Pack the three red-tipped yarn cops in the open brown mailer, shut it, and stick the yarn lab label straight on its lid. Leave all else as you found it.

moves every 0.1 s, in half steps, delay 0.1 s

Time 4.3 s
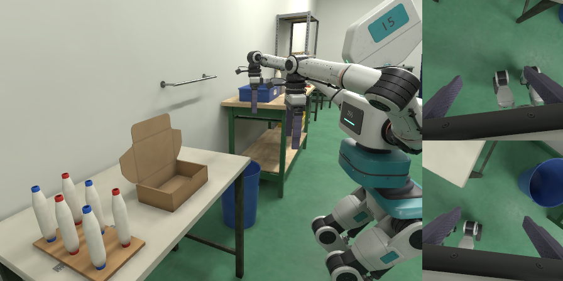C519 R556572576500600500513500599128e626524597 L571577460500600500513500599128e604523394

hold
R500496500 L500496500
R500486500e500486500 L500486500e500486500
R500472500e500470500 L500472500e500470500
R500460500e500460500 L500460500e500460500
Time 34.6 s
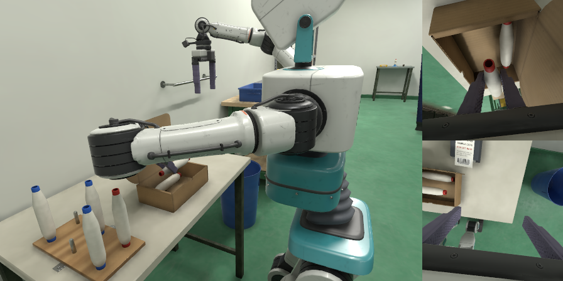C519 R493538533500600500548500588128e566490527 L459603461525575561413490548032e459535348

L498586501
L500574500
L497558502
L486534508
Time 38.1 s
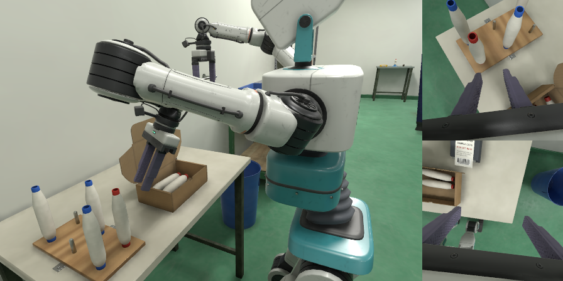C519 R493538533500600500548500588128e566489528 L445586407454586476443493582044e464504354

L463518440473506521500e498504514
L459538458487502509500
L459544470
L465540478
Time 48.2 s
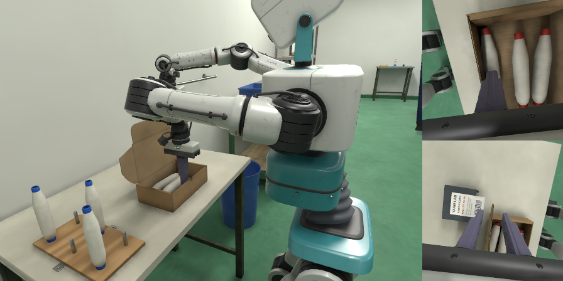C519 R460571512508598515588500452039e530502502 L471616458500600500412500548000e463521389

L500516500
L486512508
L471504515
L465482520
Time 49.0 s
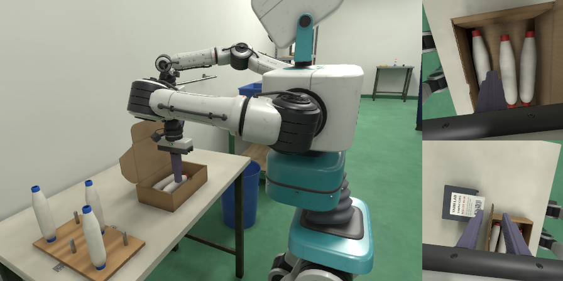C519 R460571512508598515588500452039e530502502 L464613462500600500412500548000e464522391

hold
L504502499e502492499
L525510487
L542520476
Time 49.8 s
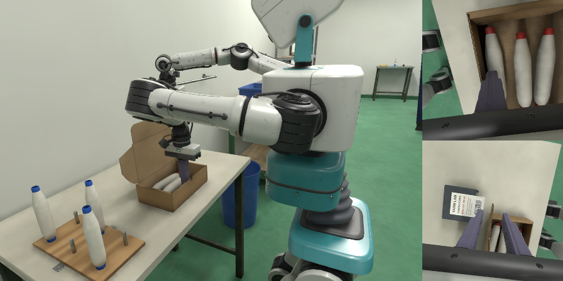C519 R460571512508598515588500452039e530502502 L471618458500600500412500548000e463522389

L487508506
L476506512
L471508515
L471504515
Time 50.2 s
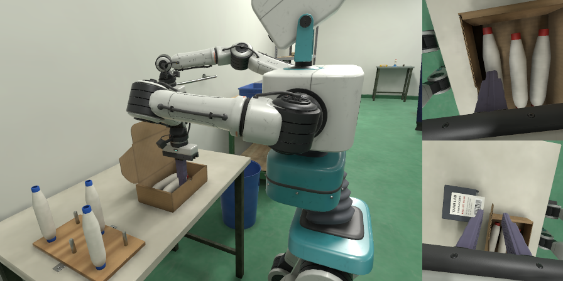C519 R460571512508598515588500452039e530502502 L468618460500600500412500548000e464523390

L473482514
L476464512
L489468508
L497486502
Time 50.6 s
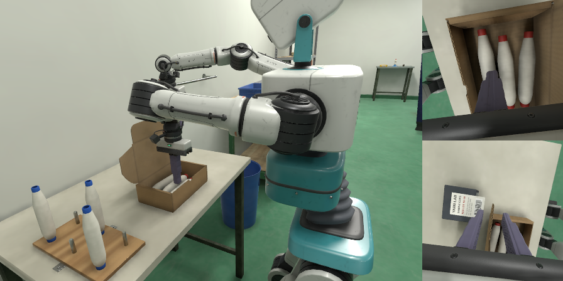C519 R460572512508598515588500452039e530502502 L463614463500600500412500548000e464523392

hold
hold
hold
hold
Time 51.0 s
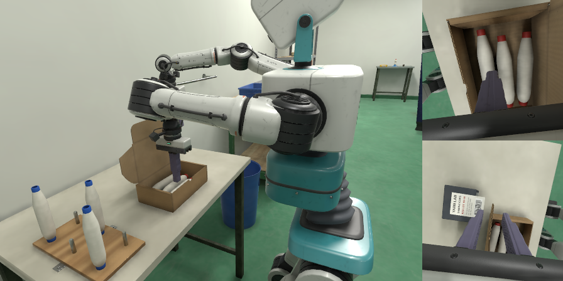C519 R460571512508598515588500452039e530502502 L463613463500600500412500548000e464522391

L495458493500500500539
L490418485
L477404470
L465412456498500501500e497450453
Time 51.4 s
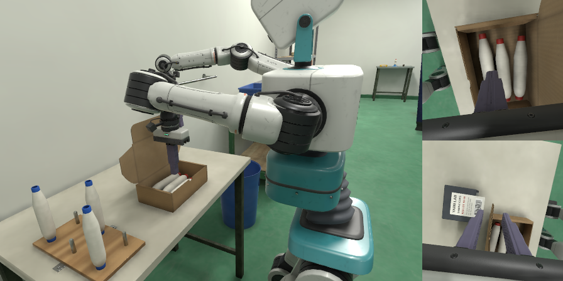C519 R460571512508599515588500452039e530502502 L461602461500600500412500548010e464517389

L452420448498500501500
L444428444497502502500
L438430443
L436430447497500502500
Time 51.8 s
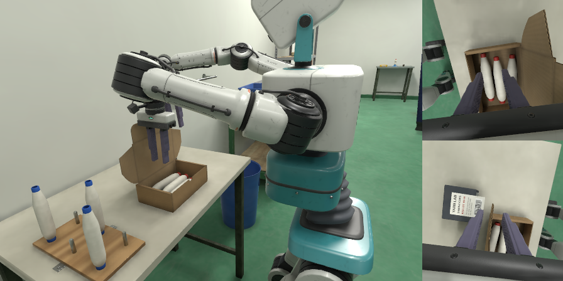C519 R460571512508599515588500452039e530502502 L450584449498600499412499548039e463508377

L431432453494500502500
L426432464492500503500
L422436489487500506500
L424450514484500509500
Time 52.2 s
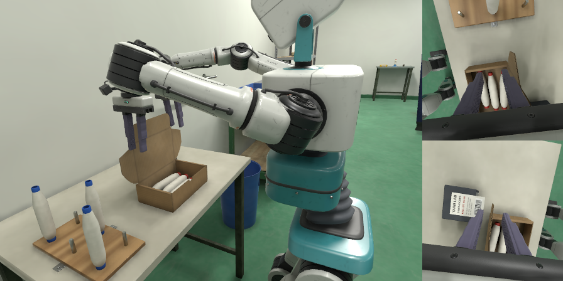C519 R460571512508598515588500452039e530502502 L435569440497600495412499548039e464504372

L443502523484498509500
L463548516486498508500
L479544508
L492516503
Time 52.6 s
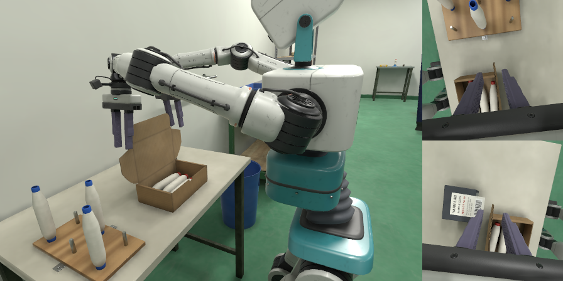C519 R460572512508598515588500452039e530502502 L424571443493599485412501548039e467507388

hold
hold
R502518503500500500487 L497518500500500500487
R503534505e501516516 L497534495
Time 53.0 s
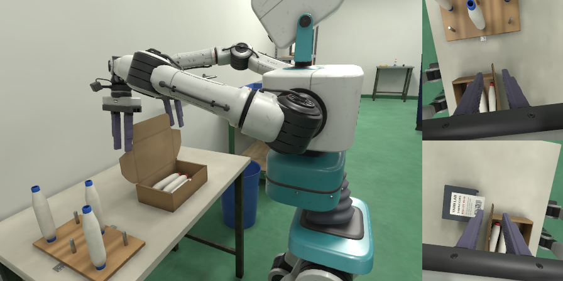C519 R460572512508599515588500452039e530502502 L423572443492598485412500548039e467508389

R503538508e499524520 L498540494
R502534506e501522519 L498536494
R502522503e501512512 L498522497
Re501504504
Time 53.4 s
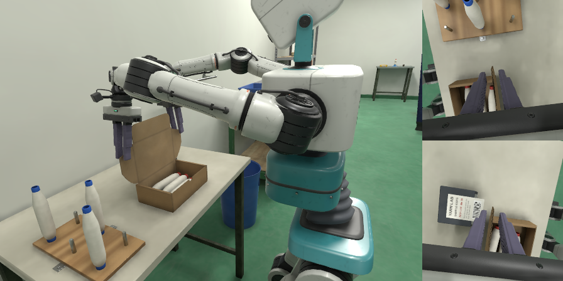C519 R461579513508598515588500452026e530506506 L423580442492598484412500548026e465511387

L500500500
hold
hold
hold
R500500500500500500474 L500500500500500500474
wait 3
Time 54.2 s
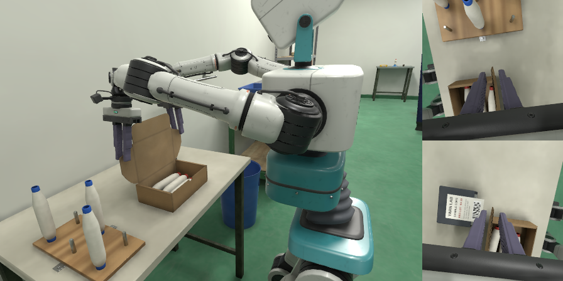C519 R461580513508598515588500452026e530506506 L423580442492598485412500548026e465511387

hold
hold
R503500498500508500500 L504500499500492500500
R508500494500522500500 L509500496500476500500
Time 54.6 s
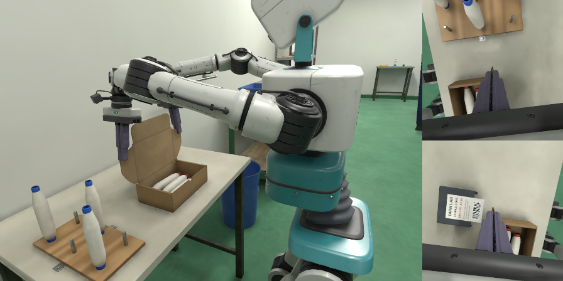C519 R461580513508598515588500452002e530506506 L423580442492598485412500548002e465511387

R510500490500534500500 L514500495500466500500
R512500489500538500500 L517500496500464500500
R511500488500536500500 L517500496500464500500e503492500
R511500488500536500500 L518500497500462500500
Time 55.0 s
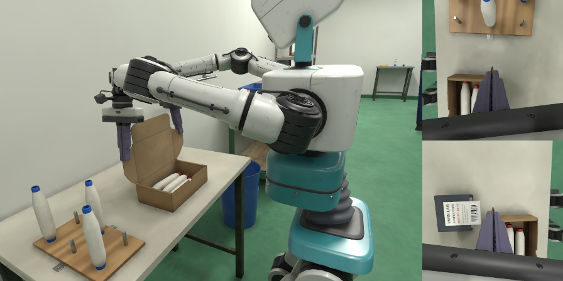C519 R463580512511598513575500434002e531506506 L425580441495598483404500527002e465511387

R511500488500538500500 L516500499500462500500
R510500486500538500500 L517500500500464500500
R509500484500538500500 L517500500500464500500
R509500484500538500500 L518500502500462500500
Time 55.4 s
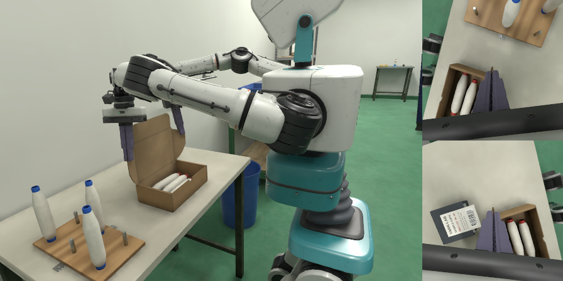C519 R466580509514599510554501416002e531505507 L428580441499599483400499500002e465510386

R507500485500536500500 L517500503500462500500
R506500484500536500500 L517500503500464500500
R506500484500536500500 L516500506500464500500
R505500482500538500500 L516500506501462502500
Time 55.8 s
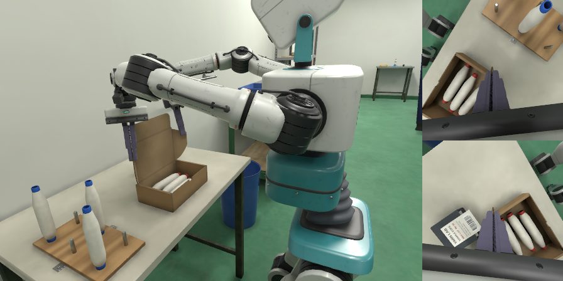C519 R467580506516599506529501404002e531505507 L432580441504599484404499472002e465509386

R503500483500538503500 L516500506503462500500
R503500483500536503500 L517500507503464500500
R502500482500536503500e504500509 L516500509501464502500
R500500483500536503500e504502509 L516502509503464500500
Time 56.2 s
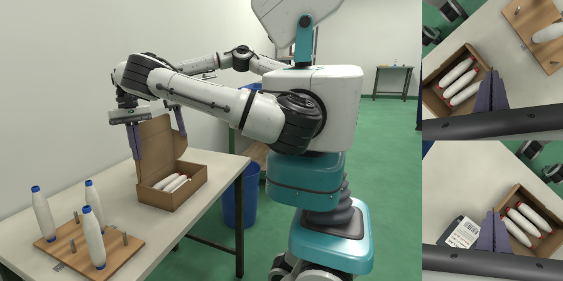C519 R468580502515599501501501400002e532504507 L436580442507599486415499447002e465509385

R500502483501536504500 L516502509504464502500
R501502480501536504500 L516502509505464504500
R502504482500536507500 L516504509506464505500e501482480
R503504481502536510500 L518506509507464507500
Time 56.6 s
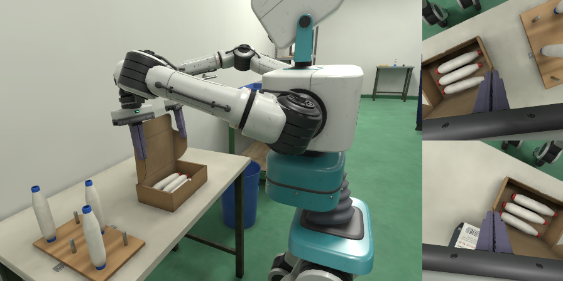C519 R468581498512599498474501404002e534503509 L439581444508599491433499426002e465507382

R508508480504532517500 L521508505511468512500
R512512479508526521500 L523512498514474517500
R519518482511518526500e545470530 L525518494516482523500
R523522484513510530500e547472528 L526522489518490529500
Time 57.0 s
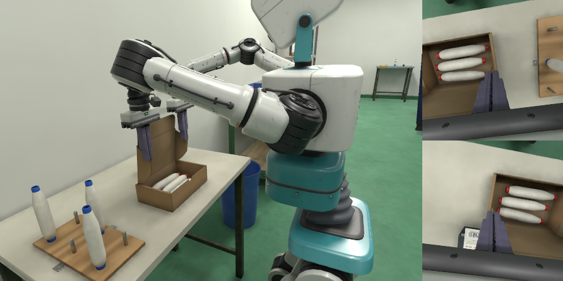C519 R470582494500600500452500412002e540496513 L443582445500600500453500412002e465502374

R526526484515504531500e541474520 L529526485518496529500
R529528485516502530500e533486519 L527528486518498529500
R527532486518500529500e521500517 L524532486516500530500e506486474
R525534490518498529500e508506511 L523534484515502531500e499504481
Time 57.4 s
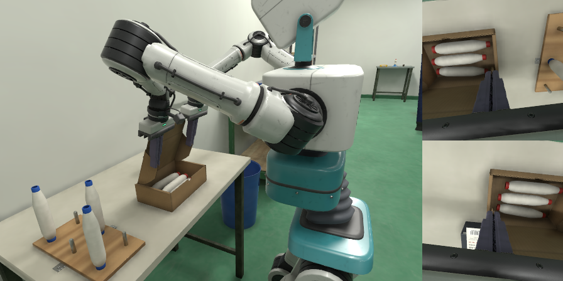C519 R475588491476596512448498414002e550491518 L449588443477596514456502410002e467496363

R521534492518496526500e498518511 L520534483513504530500e488526486
R521534495521494527500e487538516 L515534487512506531500e479542495
R512526496517496520500e484540516 L509526491508506526500
R503512498507498510500 L503512498
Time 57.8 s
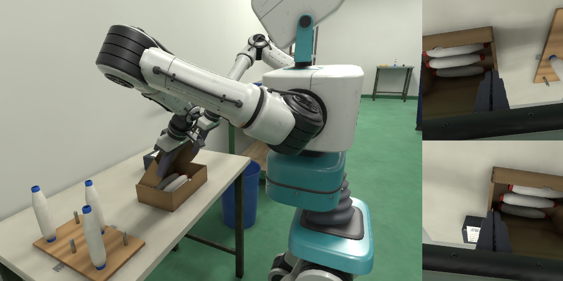C519 R480595489455586525452500412002e549495521 L453595439455586524453500412002e465500361

L500502500501500502500
hold
hold
L500500500500500500540
L500500500500500500540
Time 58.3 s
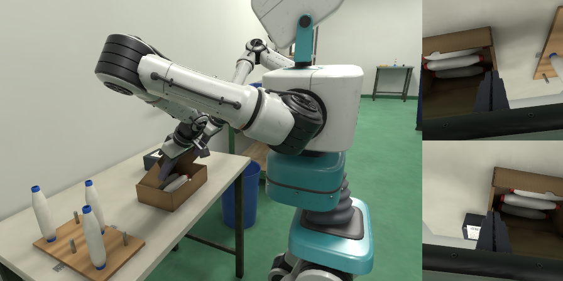C519 R481596488451583527453501412002e548498522 L454597439451583526452499412002e464502361

L500500500500500500540
L498500501500500500540
L498500501500500500540
L500500500502500499540
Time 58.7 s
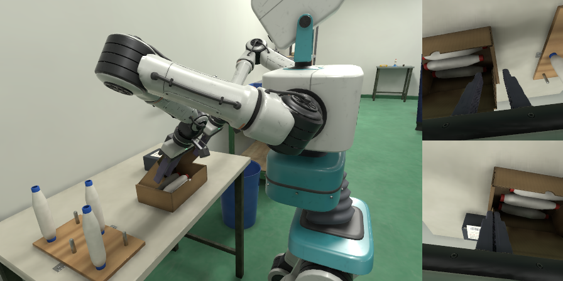C519 R481596488451583527453501412002e548498522 L454597439451583526452499412042e464502361

L500500500502500499540
L500500500500500500540
L500500500500500500540
hold
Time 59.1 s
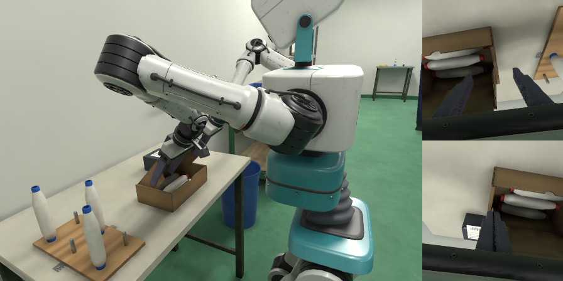C519 R481596488451583527453501412002e548498522 L454597439451583527452500413082e464502361

hold
hold
hold
hold
L504488485
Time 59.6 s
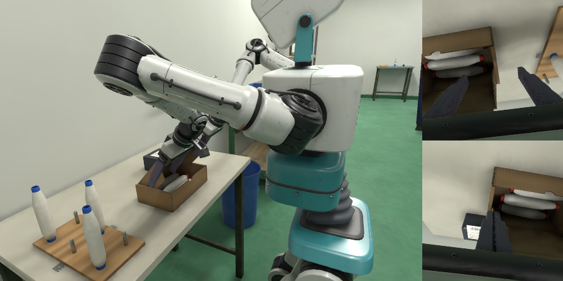C519 R481596488451583527453501412002e548498522 L454597439451583527452500412102e464502361

L512466455
L521446446496506501500e512488423
L527436462488518496500e519484433
L526438489483526493500e524468464
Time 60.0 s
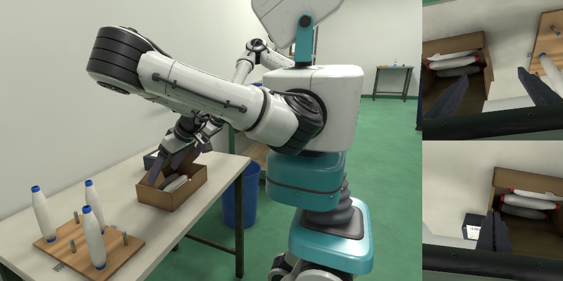C519 R481596488451583527453501412002e548498522 L457588431452584527449498414102e466500351

L525446514480530492500
L523454530480530492500
L521458534480532492500
L518458536482532491500
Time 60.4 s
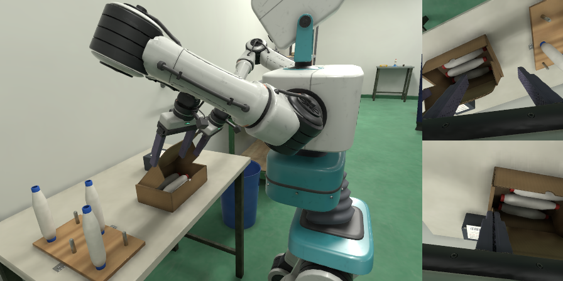C519 R481596488451583527453501412002e548498522 L463576434463590524431490429102e470493348

L514460537482532491500
L509462540483534493500
L504464544482534495500
L499466547482534495500
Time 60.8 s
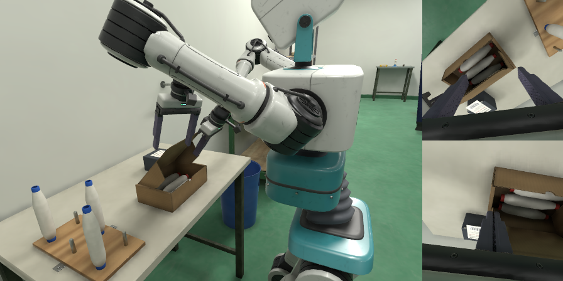C519 R481596488451583527453501412002e548498522 L465568442474595519414486450102e470490356

L498468550484534494500
L494472551484534494500
L491476550485534496500
L489502544488528496500
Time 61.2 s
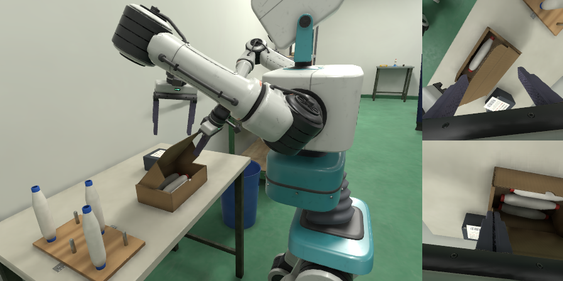C519 R481596488451583527453501412002e548498522 L464561453482598511404486475102e470490369

L487538531492518499500
L490546517497508500500
L493526507
hold
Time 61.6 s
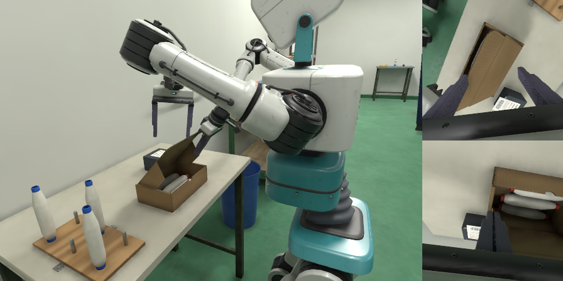C519 R481596488451583527453501412002e548498522 L463567459485599508402486488103e469494379

R500500500 L498502501501500502500
hold
R500500500498500501540
R500500500498500501540
R500500500500500500540
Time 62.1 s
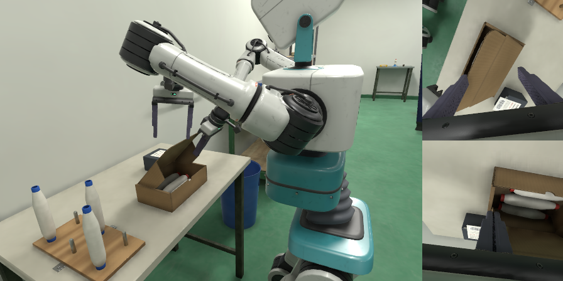C519 R481596488451583527453501412002e548498522 L463567459485599508402486488102e469495379

R500500500500500500540
R498500501500500500528
hold
R500500500
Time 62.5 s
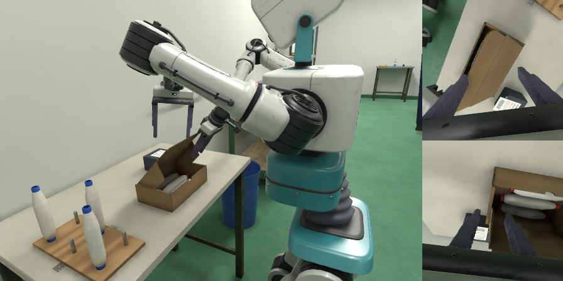C519 R481596489451583527453501412051e548498522 L463567459485599508402486488102e469495379

hold
R515490504
R542470515
R550454533496498501500e582488548
R541448555491496501500e615512571
